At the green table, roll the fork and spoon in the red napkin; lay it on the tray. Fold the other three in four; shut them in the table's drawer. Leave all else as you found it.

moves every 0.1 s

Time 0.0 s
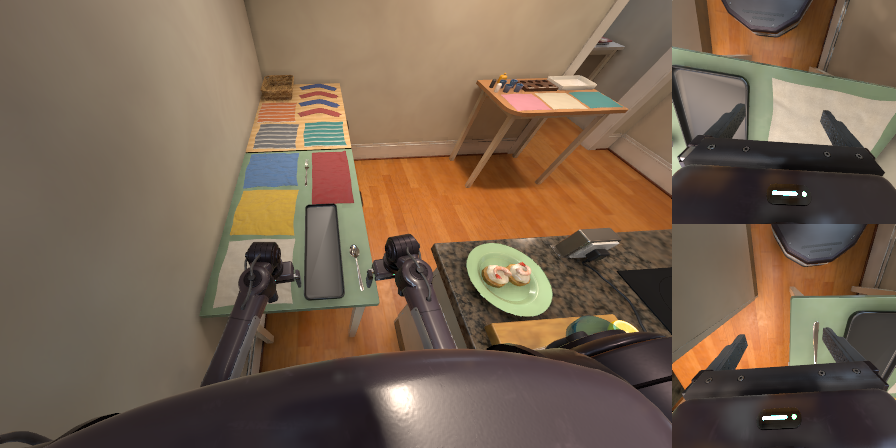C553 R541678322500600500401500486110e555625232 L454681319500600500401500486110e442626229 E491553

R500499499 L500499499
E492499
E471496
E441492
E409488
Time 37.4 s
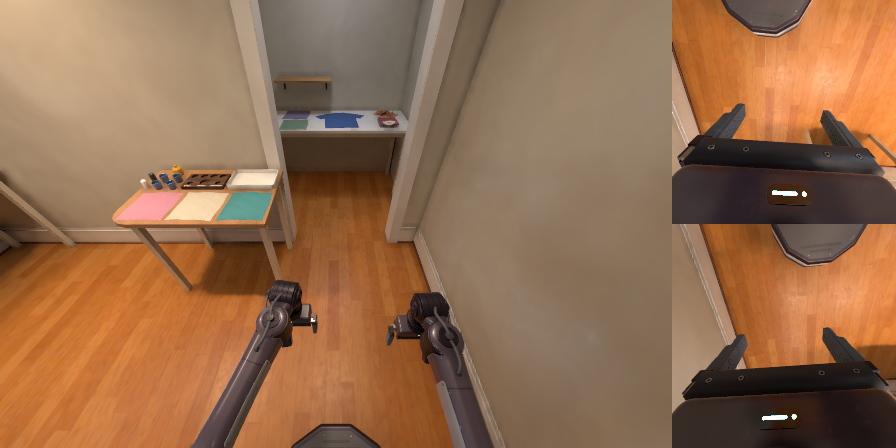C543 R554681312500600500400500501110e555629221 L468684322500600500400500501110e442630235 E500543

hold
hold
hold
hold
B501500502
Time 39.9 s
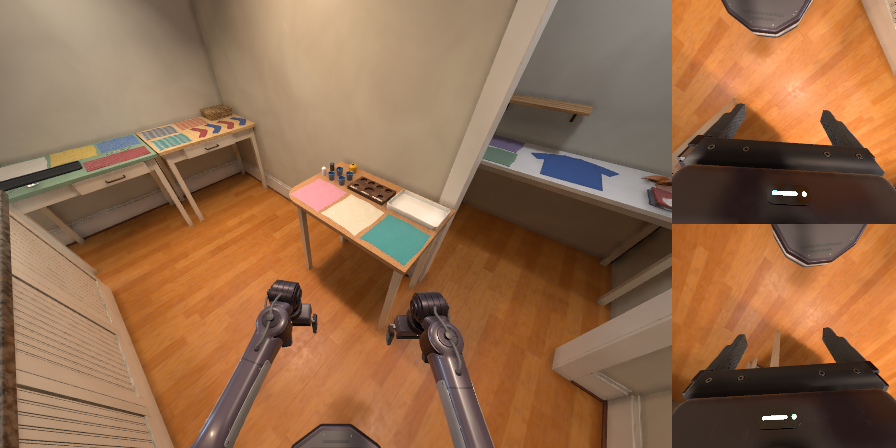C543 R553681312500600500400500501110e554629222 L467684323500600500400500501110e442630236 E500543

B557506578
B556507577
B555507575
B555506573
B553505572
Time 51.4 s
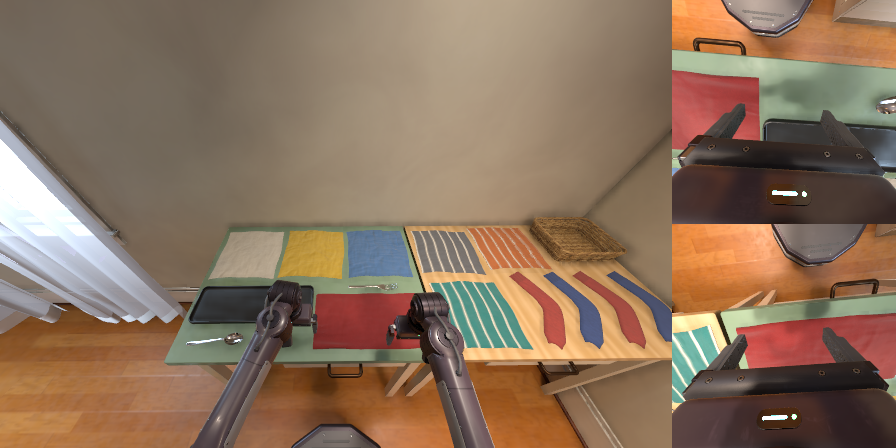C543 R554681312500600500400500501110e555629221 L468684322500600500400500501110e442630235 E500543

B534509501
B529508500
B524506500
B519505501
B514504501
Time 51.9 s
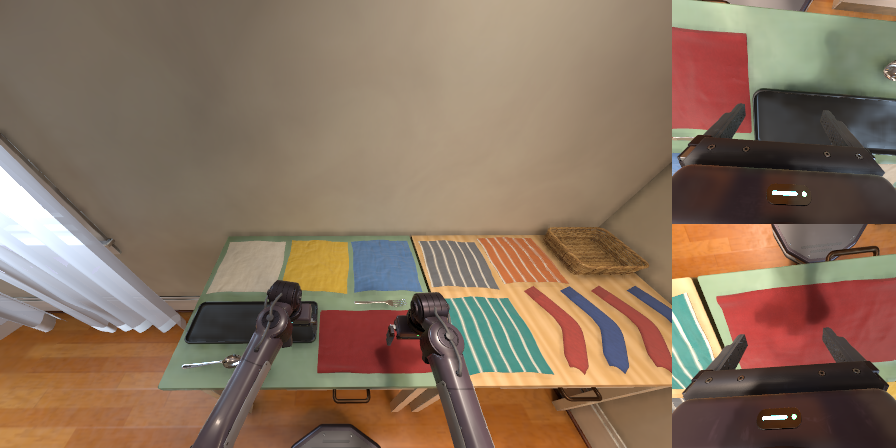C543 R554681312500600500400500501110e555629221 L468684322500600500400500501110e442630235 E500543

B509503500
hold
hold
hold
E500506
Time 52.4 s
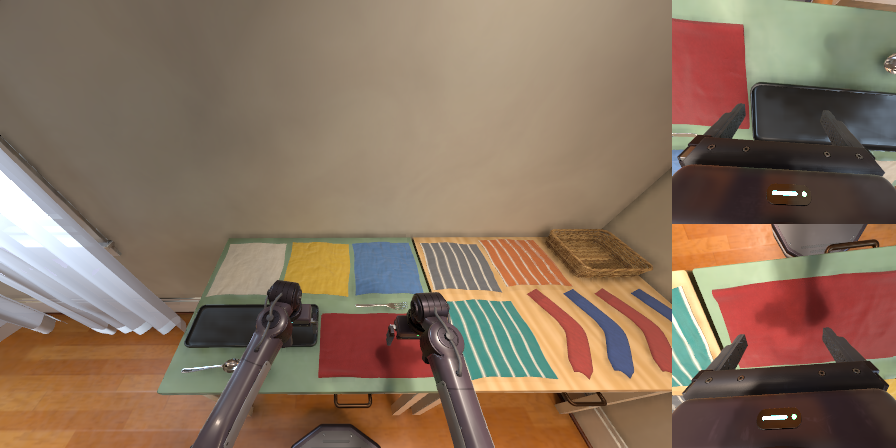C543 R554681312500600500400500501110e555629222 L468684322500600500400500501110e442630236 E500543

E500527
E500552
E500566
E500558
hold
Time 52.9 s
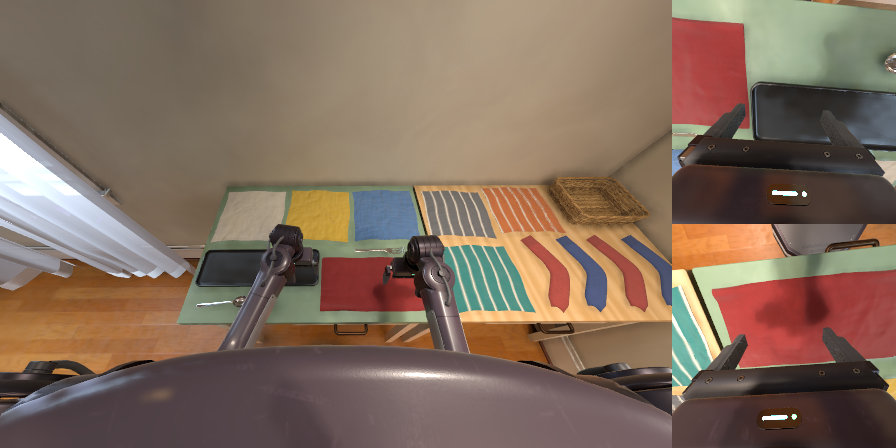C557 R554677315500600500400500501110e555624225 L468680326500600500400500501110e442625239 E500557

hold
hold
hold
hold
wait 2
R499499500500499500494 L497499498500501500494
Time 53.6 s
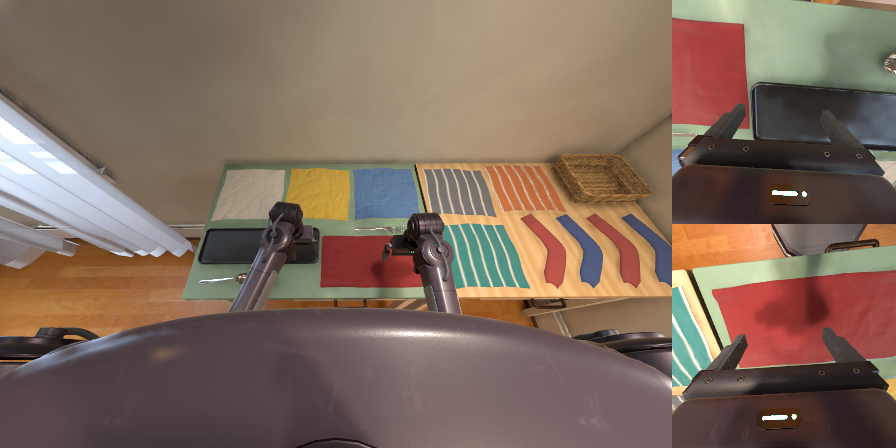C560 R554676316500600500400500501110e555623226 L468679326500600500400500501110e442624240 E500560

R499500503500497500489 L494499497500503500489
R498500506500495500500 L489500496500505500500
R496500508500493500487 L485501495500507500484
R495500511500490500500 L481500493500509500500
R495501513500488500494 L477500492500510500494
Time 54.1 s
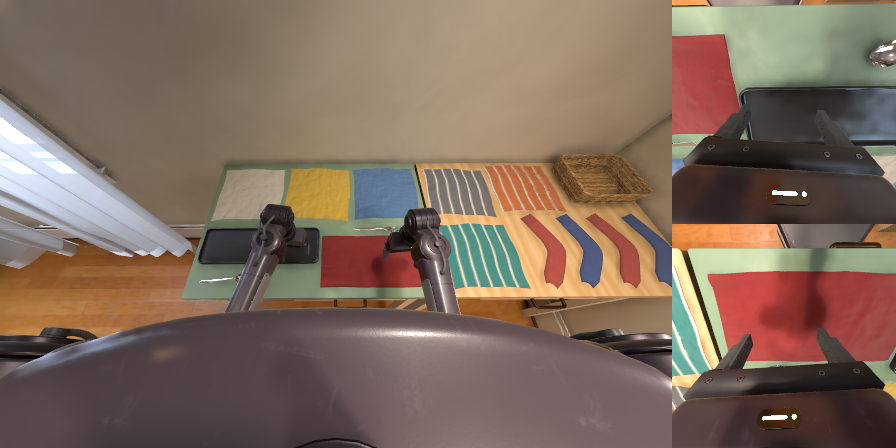C560 R552676320500600499401500489094e554624230 L461679325500600500401500512094e442624236 E500560

R494501516501487500500 L474500491500512500500
R494501517501486500495 L472500491500514500495
R494501517500485500500 L470501490500515500500
R493501518500484500494 L469501490500515500494
R493501519500483500500 L468501490500516500500
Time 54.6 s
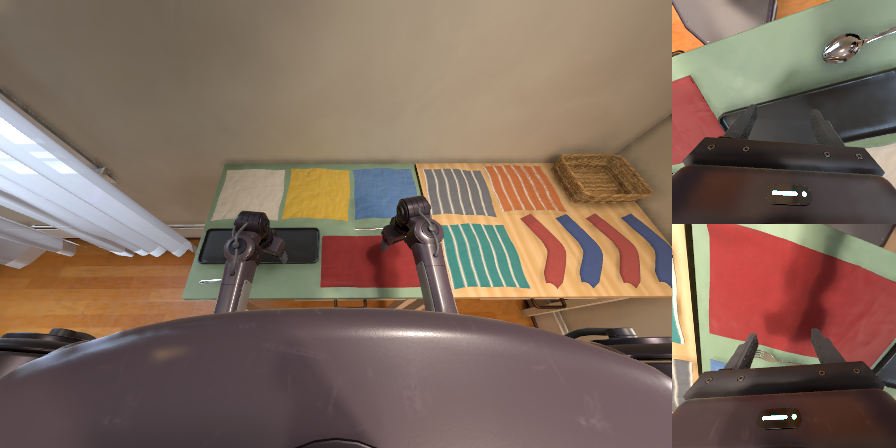C560 R549677329500600500406500465077e554624240 L447679320500600500406500535077e443624229 E500560

R494501519500483500495 L468501489500516500495
R494502518500483500500 L469501489500516500500
R494502517501483500494 L471500490500516500494
R494502516501484501500 L473500490500516501500
R495502515500485501494 L475501491500515501495
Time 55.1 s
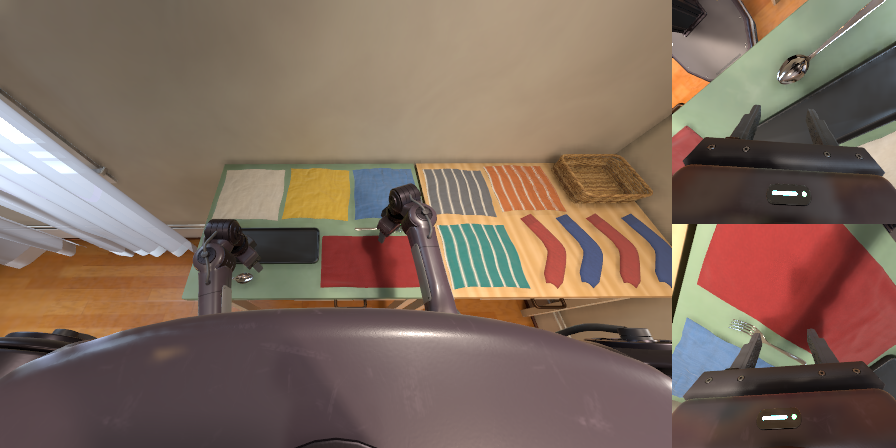C560 R546679341500600500425500434066e553623251 L428680315500600500424500565066e447623227 E500560

R495502512500486500500 L477502492500513500500
R496502510500487500497 L481501493500512500496
R497503509500487500500 L484501494500512500500
R498503508501487500496 L485502494501512500497
R498505507501487500500 L486504494501512500500
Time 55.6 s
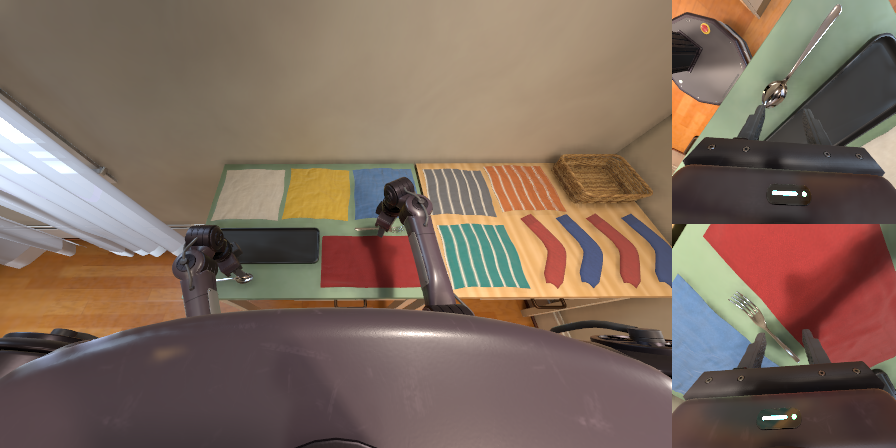C560 R544680347500600499445500417053e554621258 L417681311500600500442500582054e449623228 E500560

R497506507500487500496 L487505494500513500497
R497506507500487500500 L487506494500513500500
R498507507500487500497 L487506494500513500497
R498507506501487501500 L487506494500513501500
R498507505501487501496 L488507494500512501496
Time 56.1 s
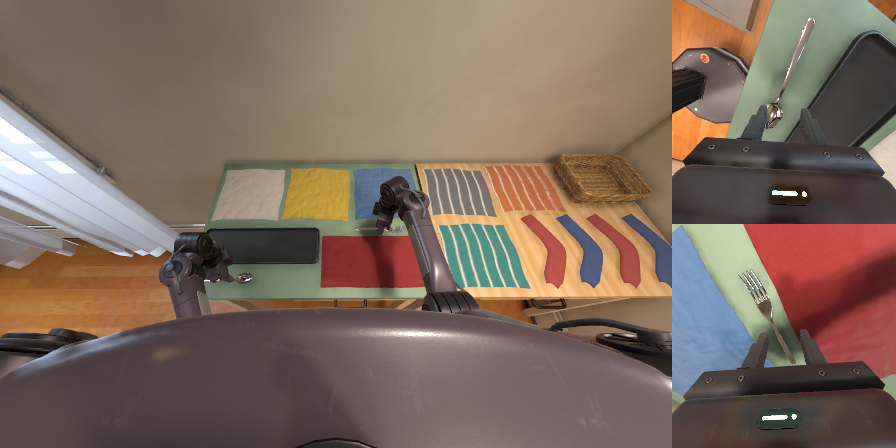C561 R542685351500600500468500405046e556619264 L410685308500600500465500594048e448624229 E500560

R498508505500488500500 L489507494500511500500
R498508505500488500496 L489507495500511500497
R498507505500489500500 L491506496501511500500
R498506504500491500496 L492506496500509500497
R499505503501492500500 L493505497500507500500
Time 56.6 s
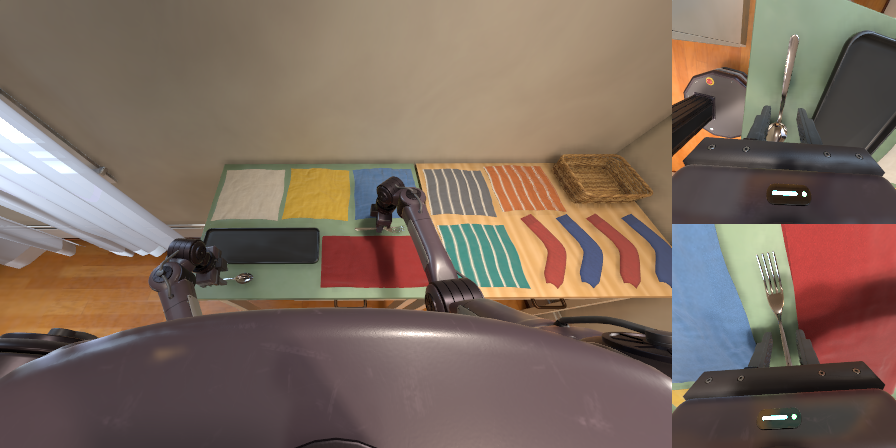C561 R541689355500600499489499401034e558617270 L404689306500600500485500599038e445624229 E500560

R500504502501494500497 L495503497500506500497
R500502501500496500500 L497502497500504500500
R500501500500497500500 L498501498501503500500
hold
hold
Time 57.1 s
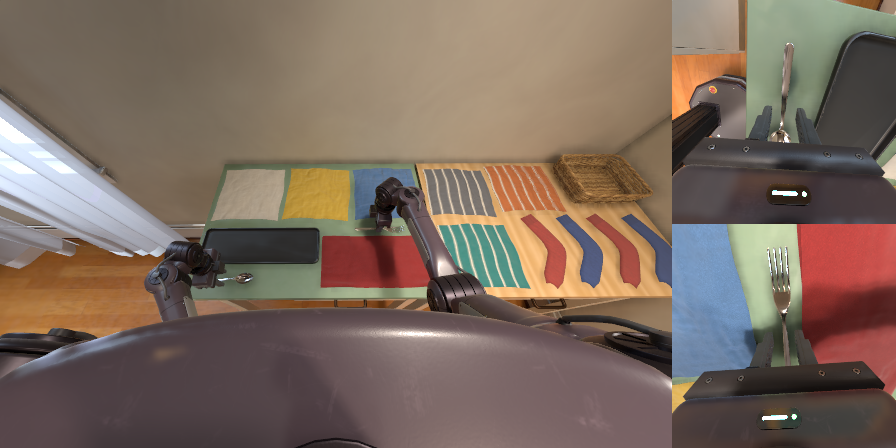C561 R541691356500600500497500400031e559616272 L402691305500600500492500600035e443624229 E500560

R500499499
hold
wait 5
R501502498 L501502499
R501505498 L501505499
R501509499 L500509499
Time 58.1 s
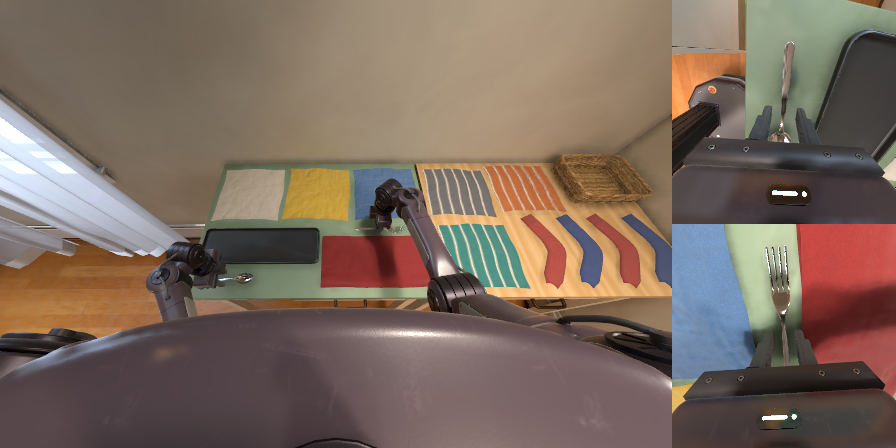C560 R540693355500600500497500400031e559616272 L402693305500600500492500600035e442624229 E500560

R500511500 L500511499
R500509499 L500509499
R501506499 L500506499
R501503499 L501503499
hold
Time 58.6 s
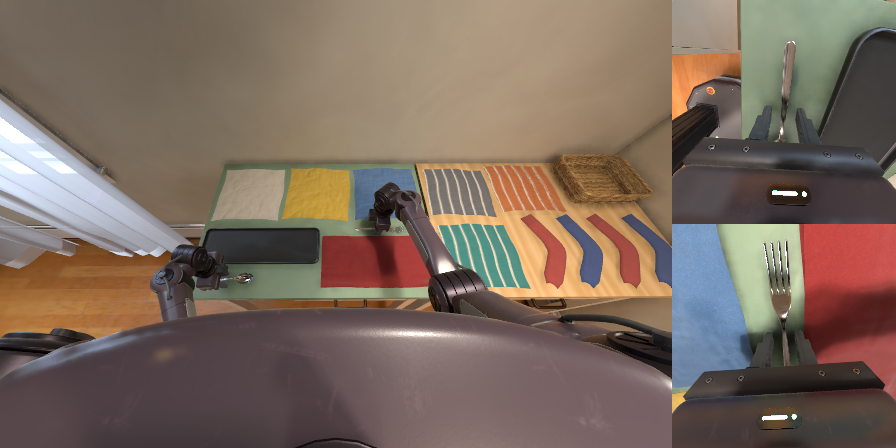C560 R541697356500600500497500400031e560615273 L402697305500600500492500600035e439624228 E500560

hold
R500499499500500501470 L500499499500500500466
hold
hold
hold
L501499499
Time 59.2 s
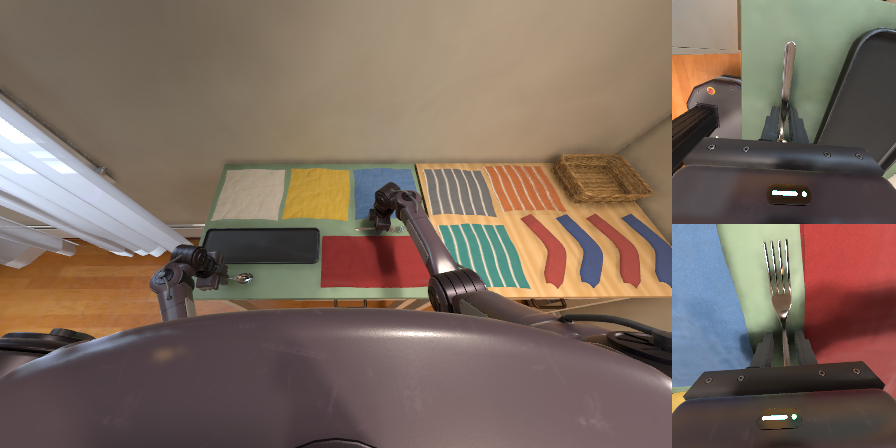C560 R540697356500600500497500400024e559615273 L402697305500600500492500600008e439624228 E500560

hold
hold
R501500499
hold
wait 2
Le490500502
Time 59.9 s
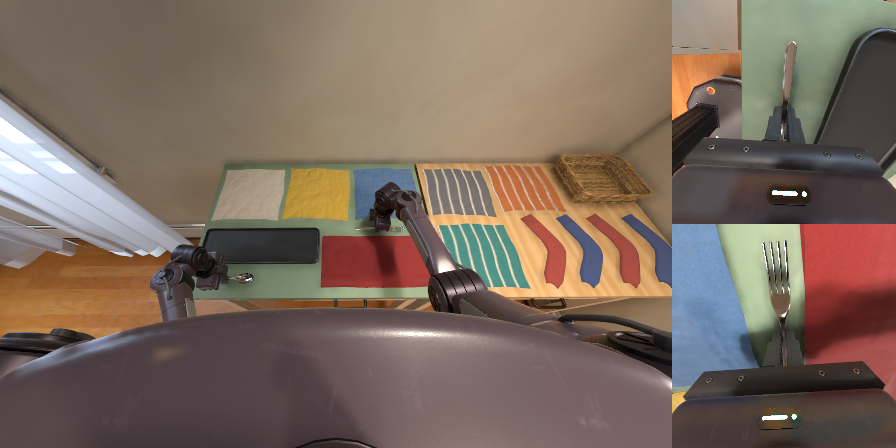C560 R541697356500600500497500400007e559615273 L402697305500600500492500600007e439624228 E500560

Le482499502
Le481498503
Le482498504
Le480497503
Le477496503
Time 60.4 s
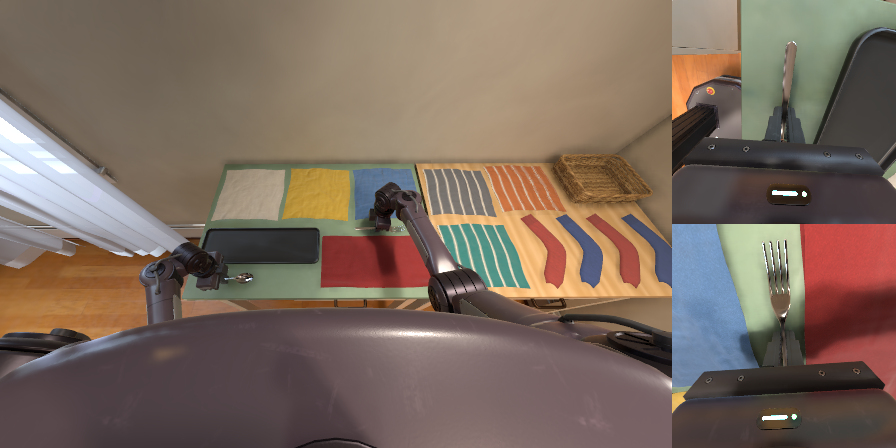C560 R541697356500600500497500400007e560615273 L402697305500600500492500600007e429622228 E500560

Le475495503
Le474493503
L501499500e473491503
Le472490503
Le471488504
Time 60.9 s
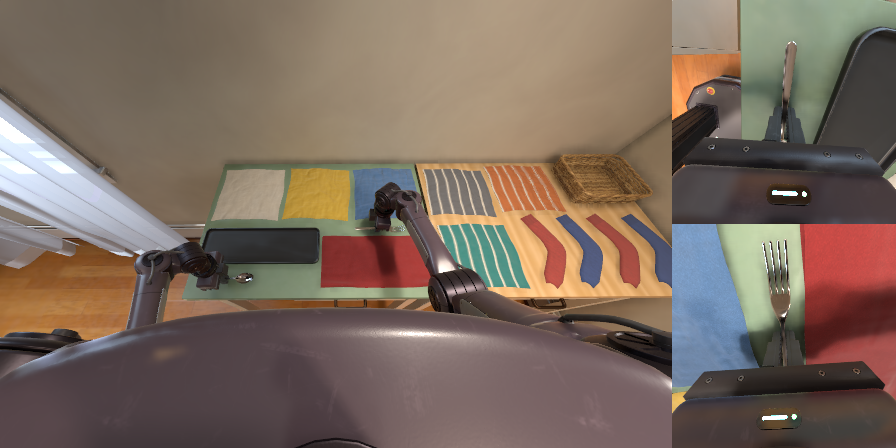C560 R541697356500600500497500400007e560615273 L402697306500600500492500600007e414618229 E500560

Le470487505
Le471485506
Le472484507
Le473482509
Le474482510
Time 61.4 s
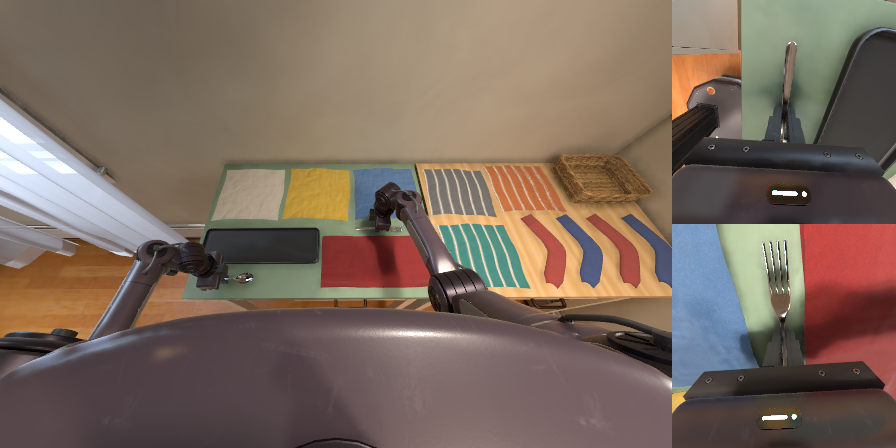C560 R541697356500600500497500400007e560615273 L402697305500600500492500600007e398609231 E500560

Le476481511
Le478480513
Le480480514
Le481481515
Le483481515
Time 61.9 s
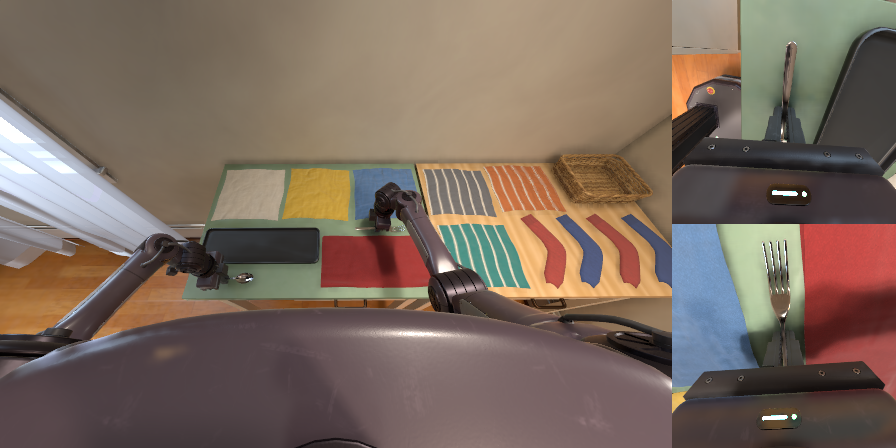C560 R541697356500600500497500400007e560615273 L403696306500600500492500600007e386598238 E500560

Le486482516
Le488482516
Le490484516
Le492485515
R501499499 Le494486514
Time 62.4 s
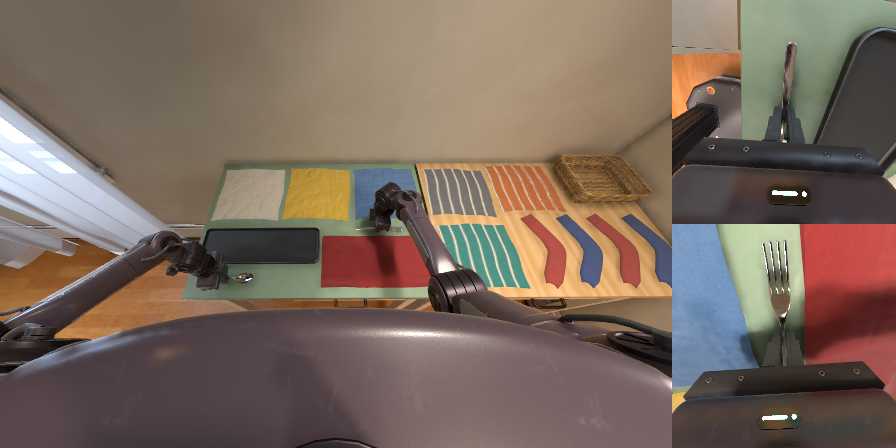C560 R541697356500600500497500400007e560615273 L403697305500600500492500600007e379587246 E500560

R501495499 L502495499
R501490499 L504490499
R500484499 L507485498
R500481498 L509481498
R501482499 L511481499
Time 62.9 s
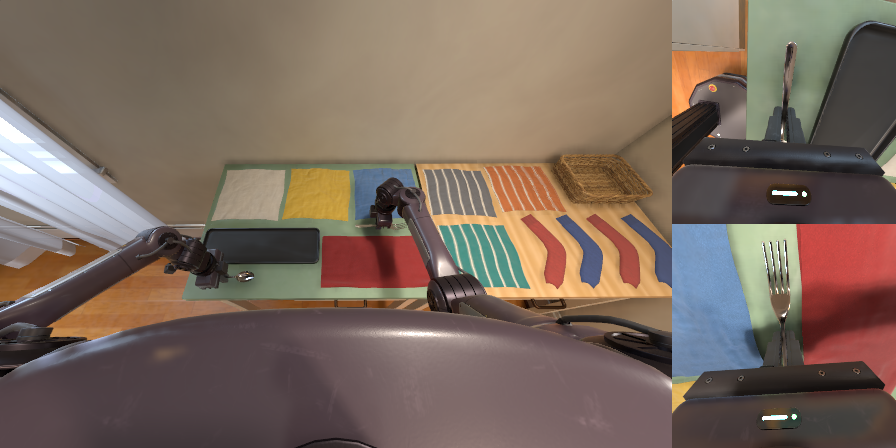C561 R541690355500600500497500400007e559616271 L406690305500600500492500600007e376583247 E500560

R501485499 L513484500
R505489498 L516488500
R509492496 L519492501
R516494493 L525493502500501500500e506509510
R522495490500499500500 L531493502e508511514
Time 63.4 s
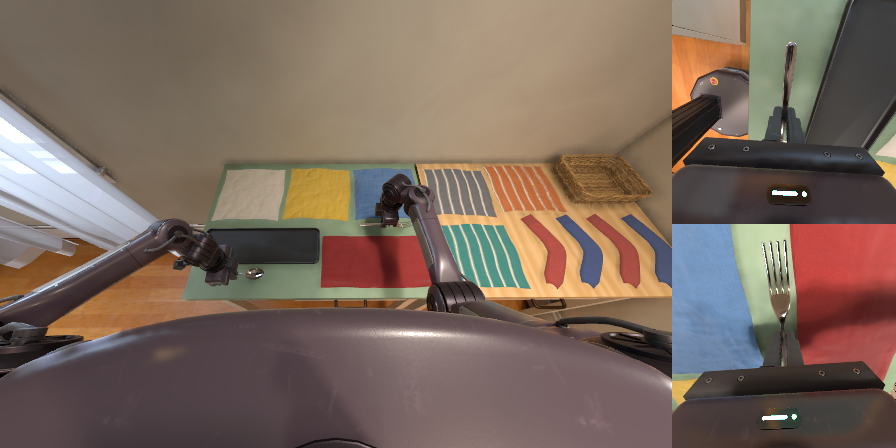C561 R546685353500600500497500400007e559617268 L417685306500600500493500600007e377584249 E500560

R527495488 L535493504
R530495486 L539494505500501500500
R533496485 L543495505
R534496484500499500500 L545495506500501500500
R534496484 L546495506500501500500e522516528
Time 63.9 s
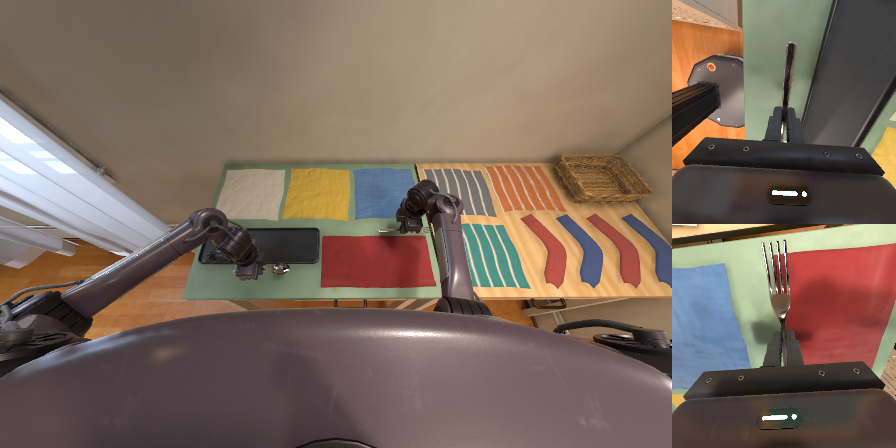C561 R563682346499600500499500400007e561620261 L439682309500600500495500600007e386594257 E500560

R533497484 L546496506500501500500e523511532
R530498485500499499500 L546496506500501500500e528513529
R526498486 L546497505500501500500
R520498488 L544498505500501500500
R515498489 L543499505500501500500
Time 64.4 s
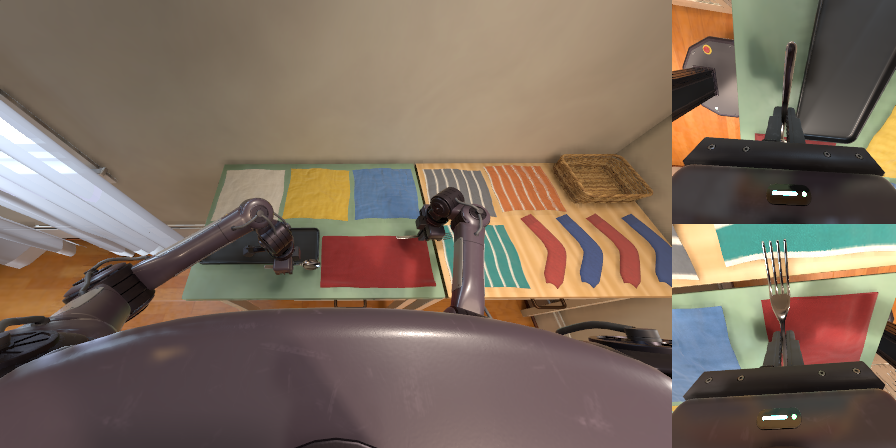C561 R577682338500600500499500400007e562622255 L464681312500600500497500600007e401602272 E500560

R510499491 L542499504500501500500e532508523
R506499492 L542500504e531503524
R505499493 L544501504500501500500e535502523
R504499492 L547501503e539503519
R504499492 L548502503501501499500
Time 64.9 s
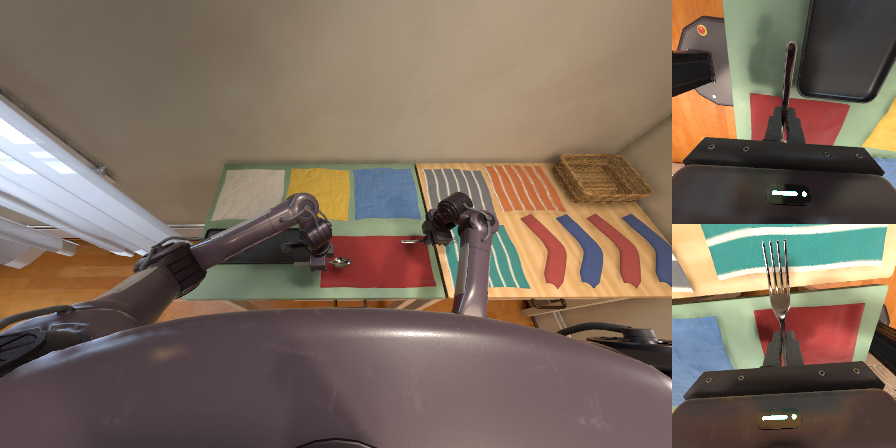C561 R580682334500600500499500400007e561622252 L489682315500600500498500600007e421605283 E500560

R504499493 L548503504501501499500
R503499493 L547504503
R502499494 L546504504500501500500
R502499494 L543505503
R502499494 L540505503
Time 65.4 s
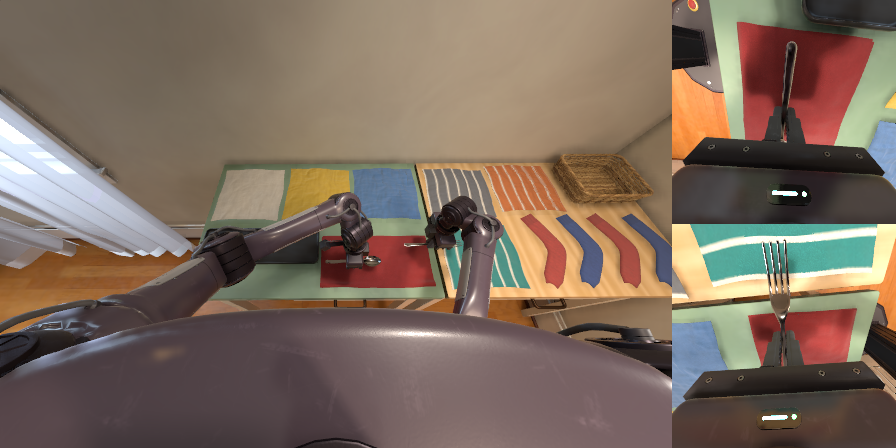C561 R582682331500600500499500400007e560623250 L515685317499600499500501600007e445604289 E500560

R501499495 L534505502
R501498496 L529505502501501499500
L523505501
R499499498 L518506501
L512508500
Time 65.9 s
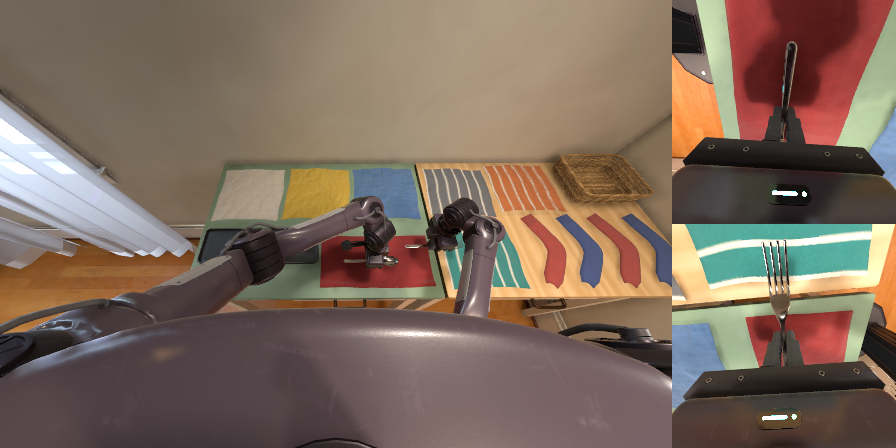C561 R582682330500600500500500400007e559623249 L529689319500600500501500600007e460601289 E500560

L508509499
L505508499
L501504499
hold
hold
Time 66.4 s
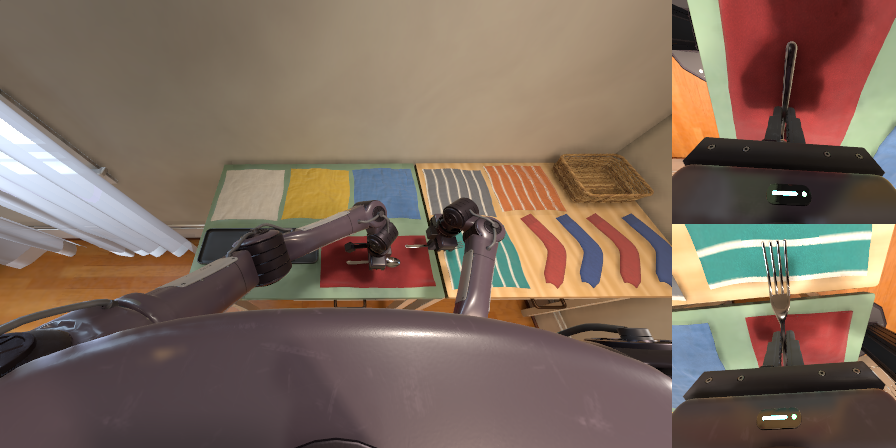C561 R582682330500600500499500400007e559623249 L531692319500600500501500600007e464600288 E500560

L499499499
hold
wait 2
L498498499
R498498499 L497498498
hold
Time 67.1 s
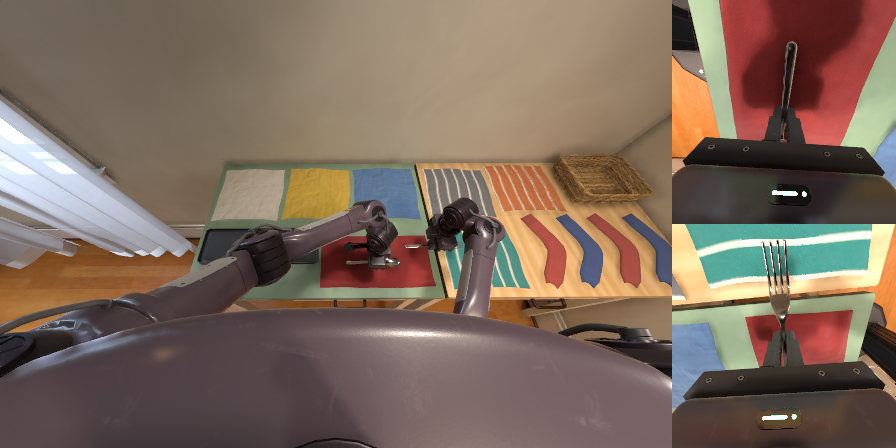C561 R582682330500600500499500400007e559623249 L530691318500600500501500600007e463600288 E500560

hold
hold
hold
R499501499 L499501499
R499506499e500507502 L499506499e504505501
R500510499e499513502 L499511499e503510501
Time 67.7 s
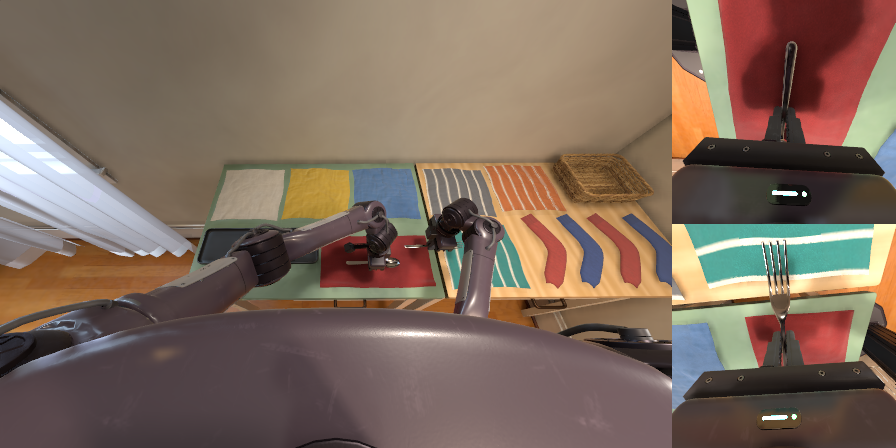C560 R582682330500600500500500400007e560623249 L530692318500600500501500600007e464600288 E500560

R500509499500500500500e499512503 L499509499e503510501
R499503499 L499503499e503504500
Le503500500
hold
hold
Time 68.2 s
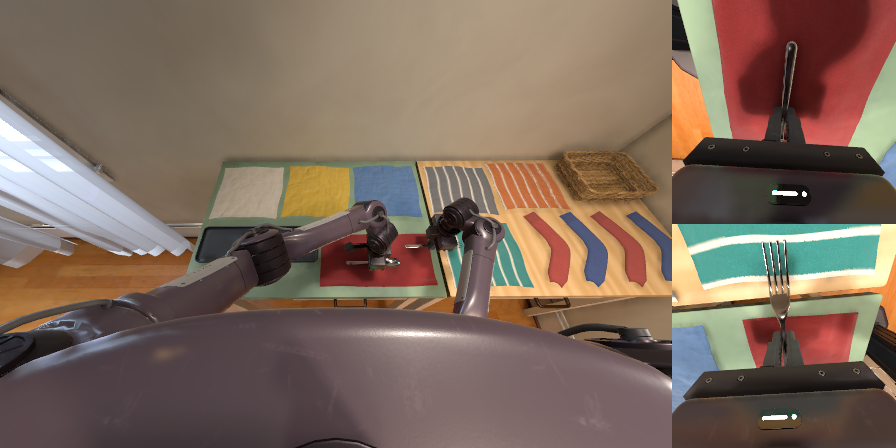C561 R582682330500600500499500400007e559623249 L530692318500600500501500600007e464600288 E500560

hold
L499499500500500500533
hold
L499499499
hold
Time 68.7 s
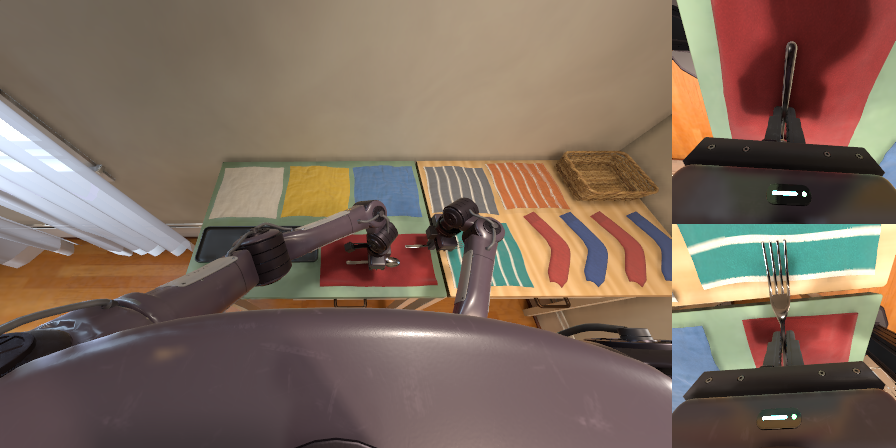C561 R582682330500600500500500400007e559623249 L530692319500600500501500600007e464600288 E500560

hold
hold
hold
hold
L499498499
L498494499
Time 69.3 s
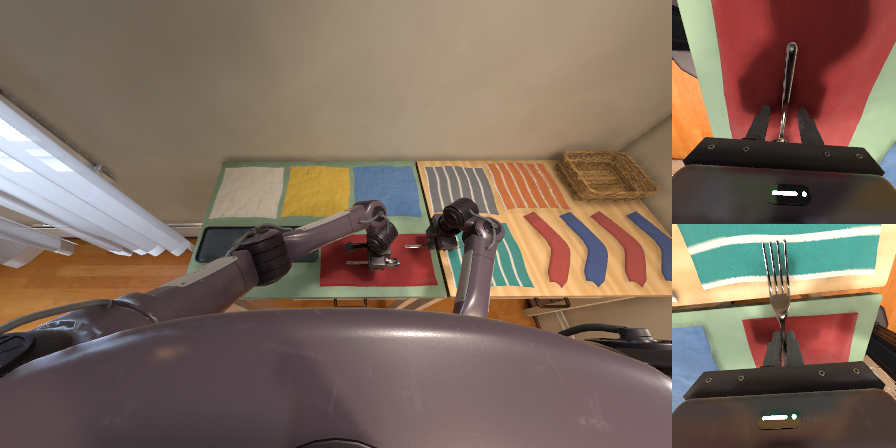C561 R582682330500600500500500400007e559623249 L530692318500600500501500600040e464600288 E500560

L498490499
L497485499
L496482499
L494485499
L493489498
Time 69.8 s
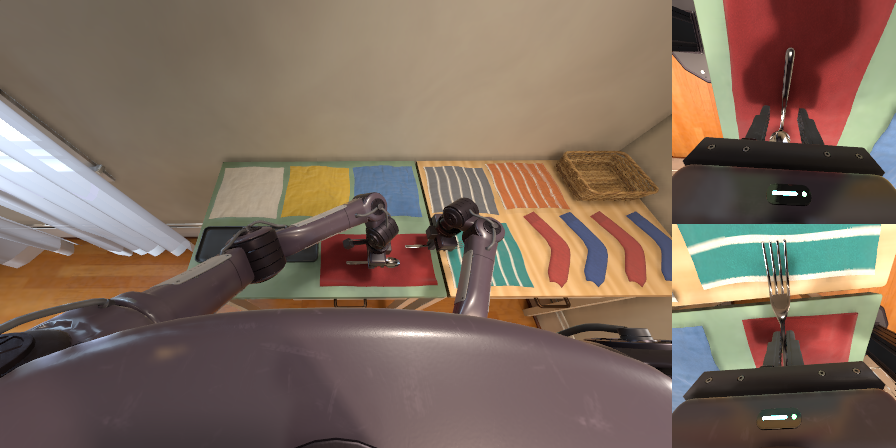C561 R582682330500600500500500400007e559623249 L529684318500600500501500600040e460600290 E500560

R498499498 L488494495
R496499497 L481498491
R494499495 L473499485
R492498494 L465500480
R491498493 L461500478e461508495
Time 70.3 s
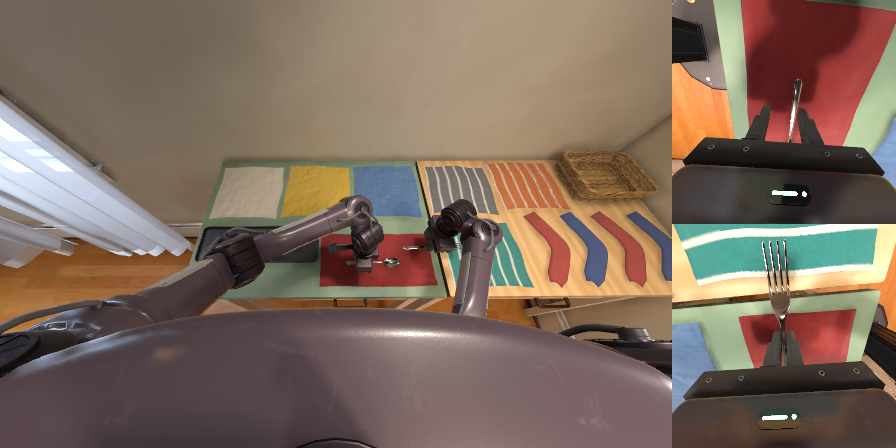C561 R580682328500600500500500400007e558623247 L517683313500600500501500600040e447605287 E500560

R492499493 L460499477e459499502
R492499493 L462500477e461492506
R493499494 L467500480e466489506
R495499496 L475500485499500500500e476488506
R496499497 L484500490e485490506
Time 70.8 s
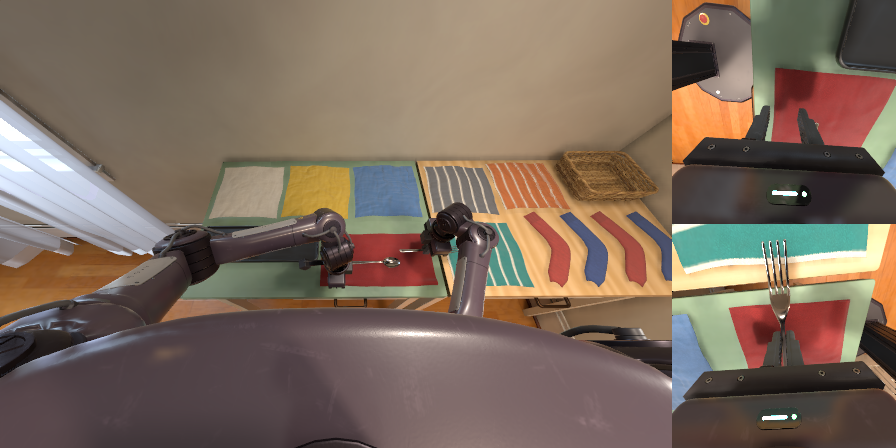C560 R577682326500600500499500400007e556624245 L499683302500600500501500600040e427601290 E500560

L492500495e494494504
hold
L500499499
hold
R498499498
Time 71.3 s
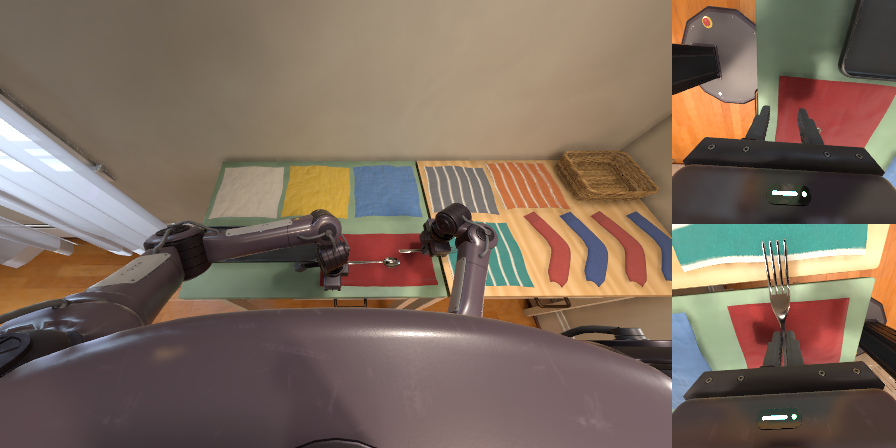C561 R576682325500600500499500400007e555624244 L497683301500600500501500600040e425600290 E500560

R492499497
R485499496
R474499494
R465500491
R459500490
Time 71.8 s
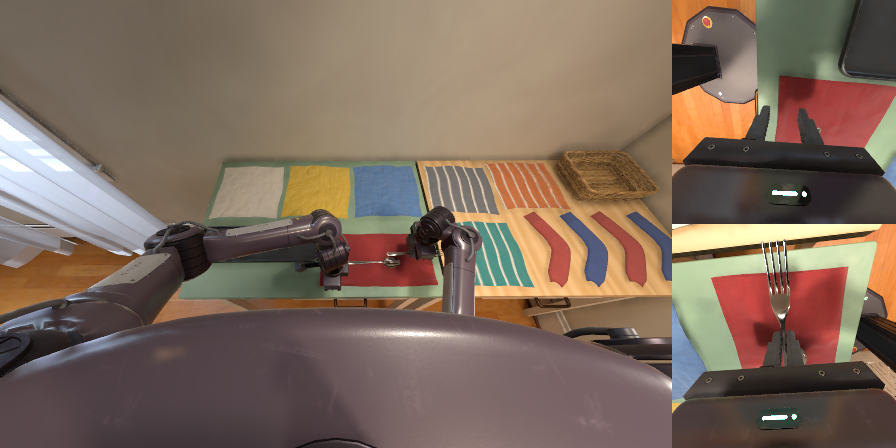C561 R563682322500600500499500400007e553624240 L497683301500600500501500600040e425600290 E500560

R455500490
R455500491
R459501491
R465501493
R471502495
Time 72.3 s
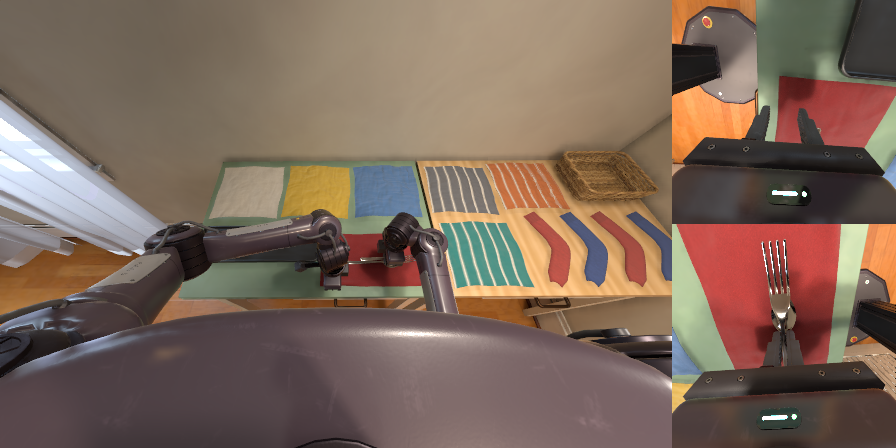C560 R541683319500600500499500400007e553624234 L497683301500600500501500600040e425600291 E500560

R478504498
R484507499
R489507499
R493506499
R496503499
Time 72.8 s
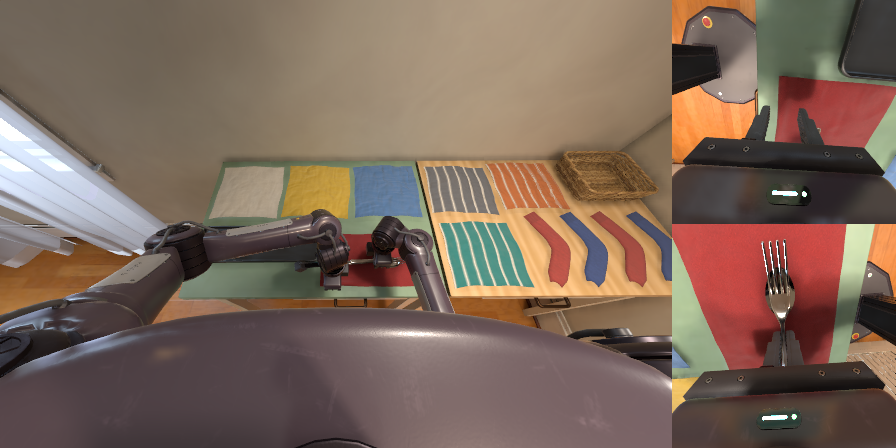C561 R534686318500600500499500400007e557624236 L497683301500600500501500600040e425600290 E500560

hold
hold
hold
R500501499
R500504499
R500504499
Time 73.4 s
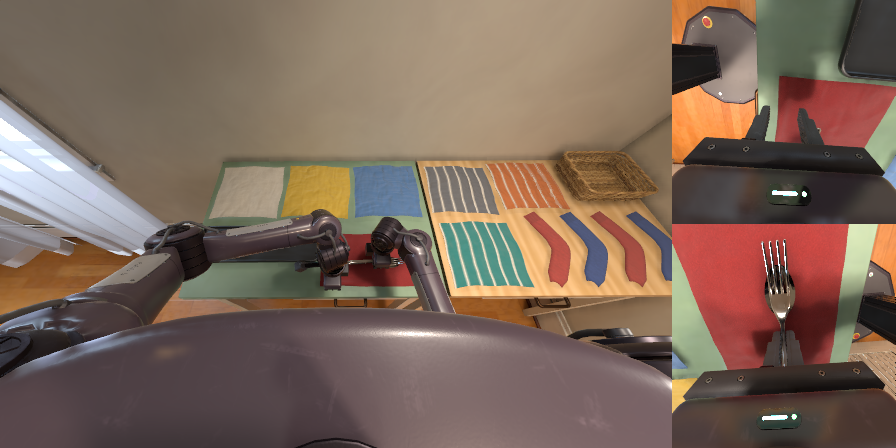C560 R534688318500600500500500400007e558624236 L497683301500600500501500600040e425600291 E500560

R500504499500500500513
hold
hold
R500500499
hold
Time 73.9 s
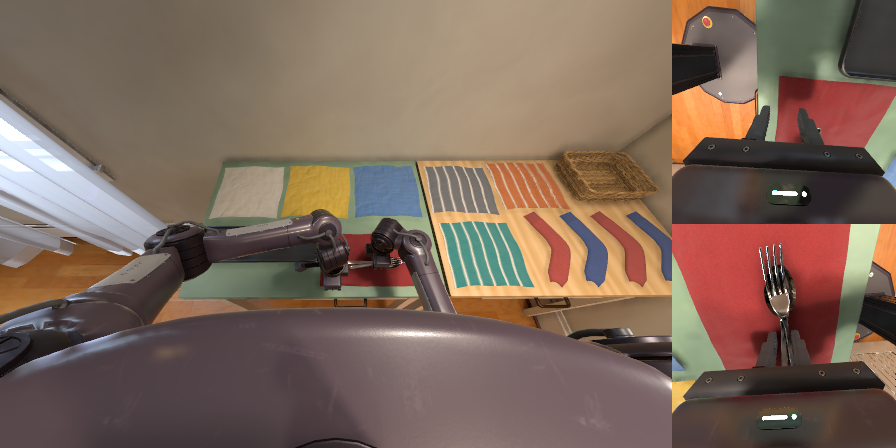C560 R534689318500600500500500400020e558624236 L497683301500600500501500600040e425600290 E500560

hold
hold
hold
R500495499500500500503
R500490499
R500486499
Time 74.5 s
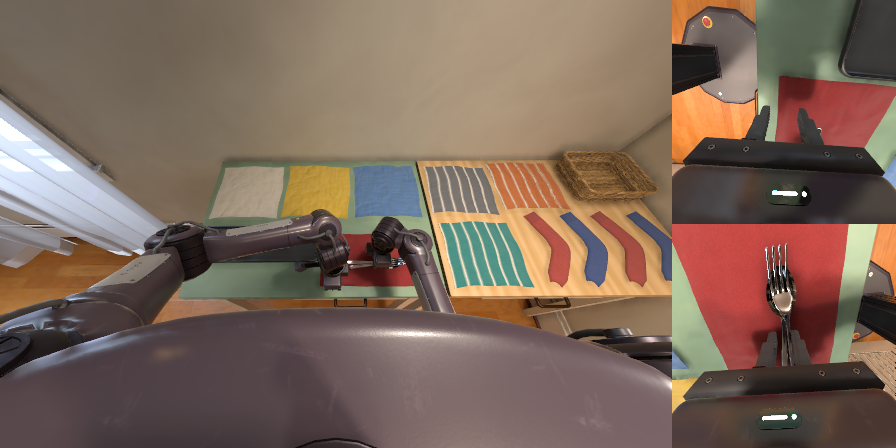C561 R534686318500600500499500400020e557624236 L497683301500600500501500600040e425600290 E500560

R500484499500500500505
R500486499
R500490499500500500503
R504494497
R510497495 L500501499e502496504
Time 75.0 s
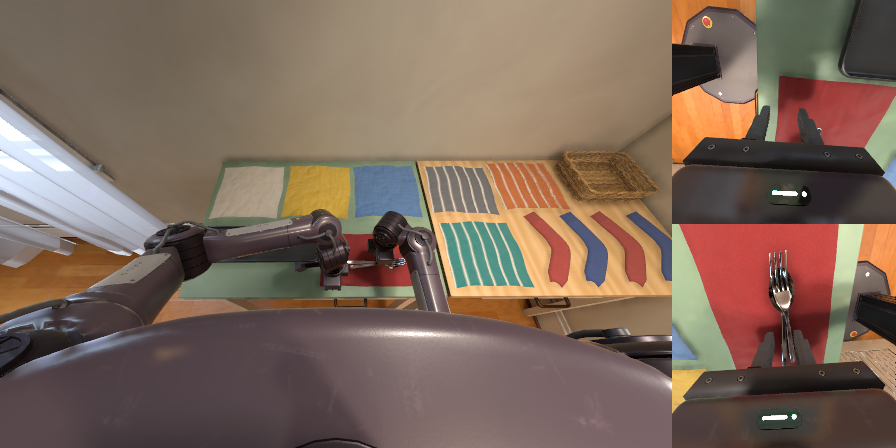C560 R534680318500600500500500400028e551624234 L497683301500600500501500600040e425600291 E500560

R518499492 L501502499e503494506
R525500489500500500505 L501502500e503494506
R531500486 L501503500e503495505
R535500484 L501503499e503496505
R536499483 L502503499
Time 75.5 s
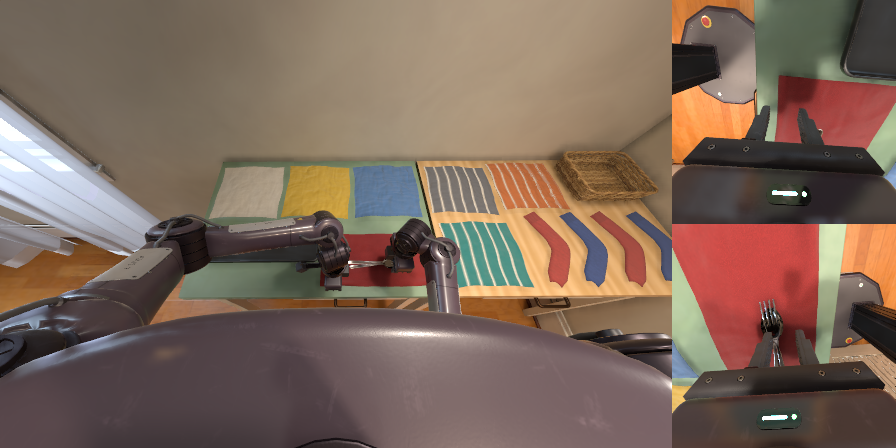C560 R549680312499600500499500400033e549623227 L497685301500600500501500600040e426597293 E500560

R537499484500500499505 L501503499
R535499485 L501503499
R531500485 L501503499
R525500488500500500500 L501502499
R520500491
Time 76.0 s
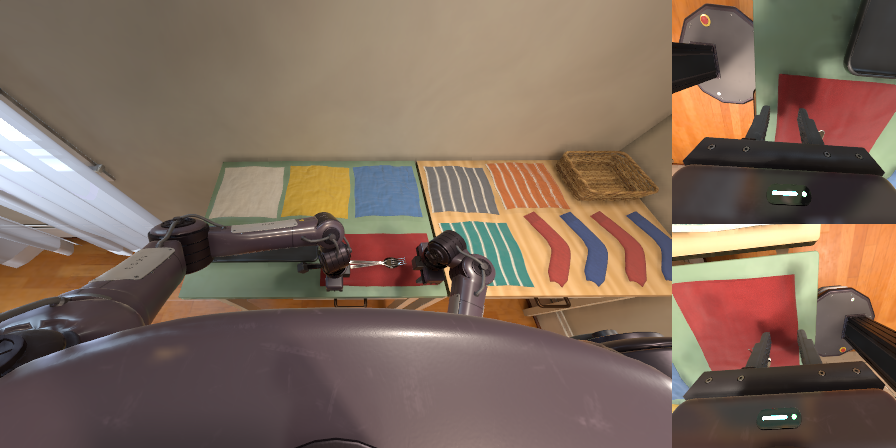C560 R567680304500600500500500400038e545622224 L498686301500600500501500600040e427598293 E500560

R513502493
R509505495500500500503
R507509495
R506511496
R504510497
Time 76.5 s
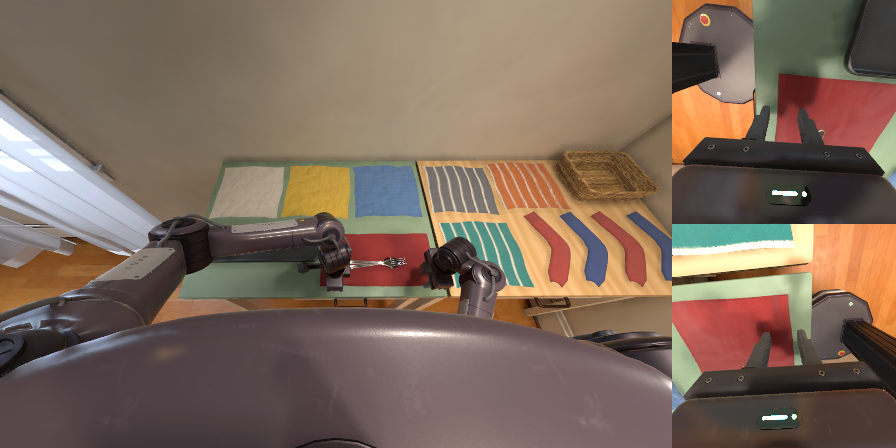C560 R573684301500600500500500400038e548623222 L498686301500600500501500600040e427598293 E500560

R502507497
R501503498
L499500499
hold
hold
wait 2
